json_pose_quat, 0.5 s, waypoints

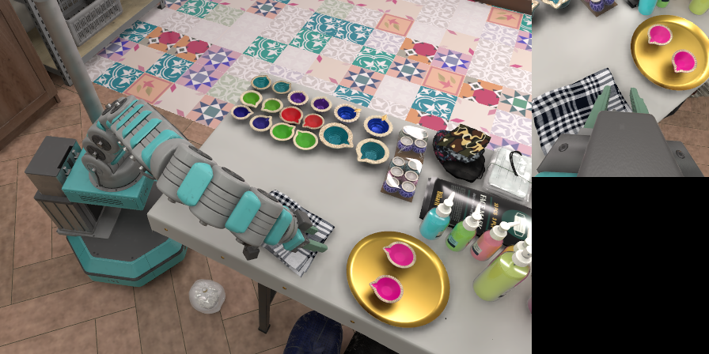R 697 -318 54, 52 31 -80, 50 -87 0, 35. Camera 642 -753 856, -8 59 -80, 99 14 0
{"arm": {"position": [0.697, -0.318, 0.054], "rotation": [0.085, -0.915, -0.245, -0.308], "gripper": 0.035}}

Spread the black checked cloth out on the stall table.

{"arm": {"position": [0.698, -0.314, 0.046], "rotation": [0.084, -0.916, -0.243, -0.307], "gripper": 0.028}}
